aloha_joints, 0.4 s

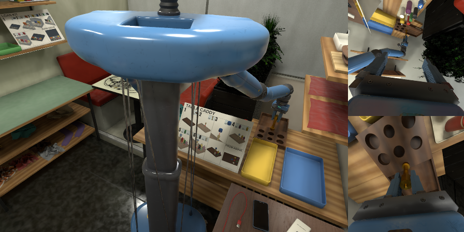R joints 47 49 34 0 -83 -14, 492 -664 123, 0 0 -100, 56 83 0, 27. L joints -14 31 109 60 -106 -41, 511 -85 437, -3 -85 -53, 100 -4 0, 94. Torso joints 846. Base. Camera -759 -138 915, 82 12 -56, 16 -99 2
[-0.251, 0.539, 1.898, 1.045, -1.859, -0.723, 1.00, 0.829, 0.854, 0.602, 0.001, -1.453, -0.240, 0.29, 0.846, 0.000, 0.000, 0.000]

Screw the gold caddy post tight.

[-0.254, 0.541, 1.894, 1.043, -1.857, -0.723, 1.00, 0.830, 0.857, 0.585, 0.000, -1.437, -0.133, 0.00, 0.845, 0.000, 0.000, 0.000]
